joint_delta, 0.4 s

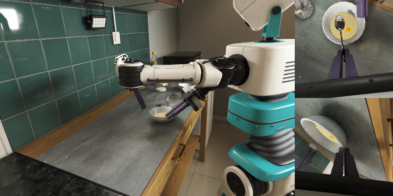R joints 95 -18 -112 98 32 -35 49, 290 332 50, 18 79 -59, -91 -9 -40, 5. L joints 114 81 -113 91 113 -92 86, 394 432 87, -8 -31 -95, -97 25 0, 8. Torso joints 392. Camera -477 681 456, 90 -28 -34, -32 -94 -6

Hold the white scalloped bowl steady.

R499501500500498500500495 L528487496545447482562492
